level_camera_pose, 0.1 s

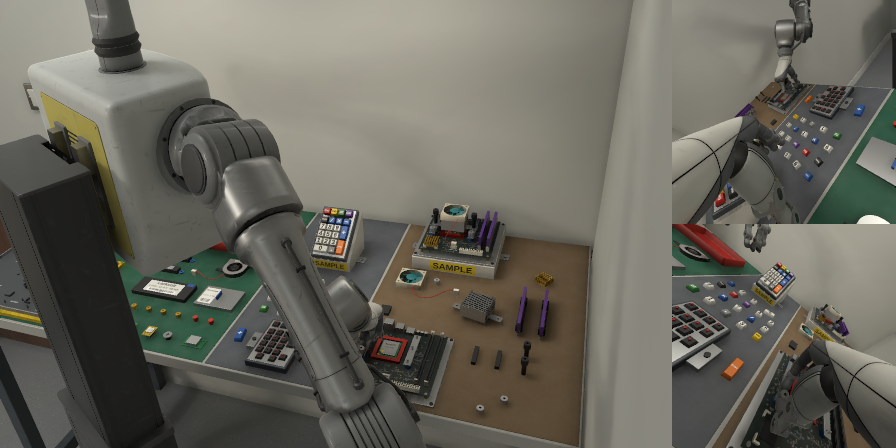R -10 845 938, 2 100 1, 34 -2 94, 5, tips 17 36 121, 19 66 123, 7 49 68, -11 46 60. L -215 747 1274, 0 100 0, -76 0 65, 104, tips 9 10 133, 25 -112 135, 7 -113 135, -11 -113 131. Base. Camera 880, -4 51 86, 100 7 0
R498711485502600501534498594005t500500500i500500500m500500500r500500500 L446687568500600500424500565104t500500500i500500500m500500500r500500500 B500500500

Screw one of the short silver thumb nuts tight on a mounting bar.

R498711485500600502481498598005t500501500m500499501r500499501 L446687568501600500424501565104
